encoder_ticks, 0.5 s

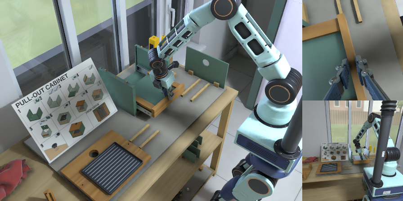R joints -5 42 16 103 141 -50 -44, 502 56 121, 0 -33 -94, -100 -1 1, 17. Torso joints 423. Base. Camera -153 956 1119, 47 -56 -68, -76 -64 0
1987,2526,2227,3219,3653,1480,1547,17,423,0,0,2048

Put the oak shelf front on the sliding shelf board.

1985,2534,2224,3219,3647,1488,1554,0,423,0,0,2048
